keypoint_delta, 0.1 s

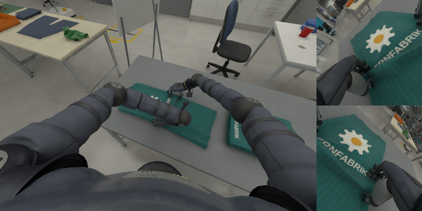R 120 663 498, 0 100 0, -94 0 35, 48, tips 15 16 124, 21 79 125, 4 79 125, -13 80 122, -27 82 110. L 29 664 298, 0 100 1, 88 1 -48, 13, tips 17 -41 119, 21 -67 124, 4 -71 123, -13 -72 122, -28 -74 109. Base. Head 8 57. Camera 1480, 0 84 54, 100 0 0

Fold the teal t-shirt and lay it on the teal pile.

R502504500507500495492500501t500495500i500502500m500501500r500500500l500500500 L500502501507500495497501501t499508504i500501501m500502502r500506500l500506500 B500500500
